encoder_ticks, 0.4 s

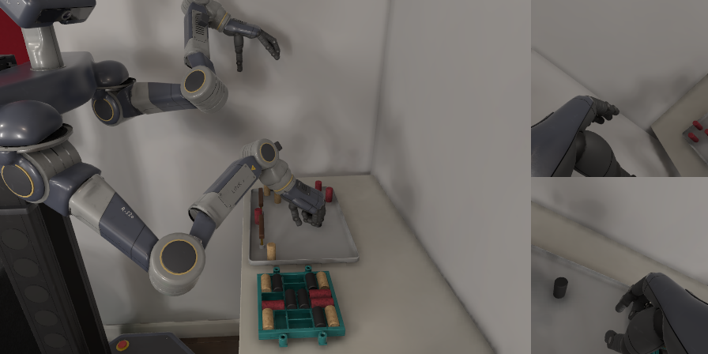R joints 20 62 -67 85 29 -82 65, 597 -48 947, 4 16 -99, 98 -18 1, 16, tips 15 25 124, 15 69 126, 6 43 74, -9 40 66, -21 39 59. L joints -22 105 43 98 -54 -115 -64, 490 304 1288, 31 8 -95, -95 12 -30, 96, tips 15 12 123, 21 -106 124, 4 -106 125, -13 -107 122, -28 -104 102. Torso joints 578. Base. Camera 464 -827 1471, 3 89 -45, 100 -5 -2
2273,2752,1283,3010,2374,1112,2788,16,15,25,124,15,69,126,6,43,74,-9,40,66,-21,39,59,1797,3239,2536,3167,1437,737,1322,96,15,12,123,21,-106,124,4,-106,125,-13,-107,122,-28,-104,102,578,0,0,2048

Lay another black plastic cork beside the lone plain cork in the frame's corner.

2172,2700,1350,2889,2337,1320,2918,16,15,25,124,15,69,126,6,43,74,-9,40,66,-21,39,60,1797,3240,2535,3167,1436,737,1322,96,15,12,123,21,-106,124,4,-106,125,-13,-107,122,-28,-104,102,578,0,0,2048
